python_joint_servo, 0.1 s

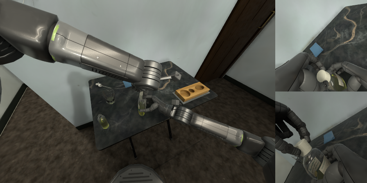R joints 48 54 -64 117 32 -12 103, 478 -45 68, 0 95 -32, 100 1 2, 61, tips 16 9 124, 21 84 125, 4 86 125, -13 87 122, -28 81 109. L joints 136 3 -116 105 83 -68 109, 479 -50 160, 1 0 -100, -99 -12 -1, 24, tips 16 -26 124, 24 -66 125, 6 -66 125, -10 -40 61, -21 -39 55. Torso joints 179. Base. Head -3 37. Camera 164 -7 511, 69 -4 -72, -5 -100 1
right.servo_j([0.843, 0.942, -1.118, 2.037, 0.562, -0.205, 1.798])
right.gripper.move(0.061)
right.move_thumb(0.016, 0.009, 0.124)
right.move_index(0.021, 0.084, 0.125)
right.move_middle(0.004, 0.086, 0.125)
right.move_ring(-0.013, 0.087, 0.122)
right.move_little(-0.028, 0.081, 0.109)
left.servo_j([2.377, 0.057, -2.033, 1.836, 1.443, -1.195, 1.906])
left.gripper.move(0.024)
left.move_thumb(0.016, -0.026, 0.124)
left.move_index(0.024, -0.066, 0.125)
left.move_middle(0.006, -0.066, 0.125)
left.move_ring(-0.010, -0.040, 0.061)
left.move_little(-0.021, -0.039, 0.055)
torso.move(0.179)
base.move(0.000, 0.000, 0.000)
head.move(-0.047, 0.637)

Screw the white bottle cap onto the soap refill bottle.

right.servo_j([0.845, 0.942, -1.119, 2.038, 0.563, -0.204, 1.798])
right.gripper.move(0.046)
right.move_thumb(0.016, 0.036, 0.120)
right.move_index(0.021, 0.068, 0.123)
right.move_middle(0.004, 0.076, 0.124)
right.move_ring(-0.012, 0.083, 0.122)
left.servo_j([2.350, 0.199, -2.035, 1.910, 1.341, -0.953, 1.519])
left.gripper.move(0.010)
left.move_thumb(0.018, -0.054, 0.114)
left.move_index(0.022, -0.052, 0.121)
left.move_middle(0.005, -0.052, 0.119)
left.move_ring(-0.010, -0.040, 0.059)
left.move_little(-0.021, -0.039, 0.053)
